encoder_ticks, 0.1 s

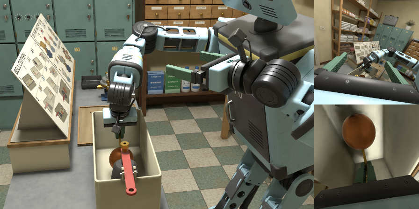R joints 112 16 -112 85 -88 90 -16, 494 -132 145, -4 -35 -94, 99 -10 0, 6. L joints 59 86 -14 130 -44 31 -24, 398 228 534, 51 -86 -7, -86 -51 4, 110. Torso joints 480. Base. Camera 685 921 798, -27 -86 -44, -96 28 3
3318,2224,771,3013,1045,3069,1865,6,2715,3026,1888,3522,1543,2402,1771,110,480,0,0,2048

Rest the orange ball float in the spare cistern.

3303,2222,764,3007,1033,3056,1866,0,2715,3026,1888,3522,1543,2402,1771,110,480,0,0,2048
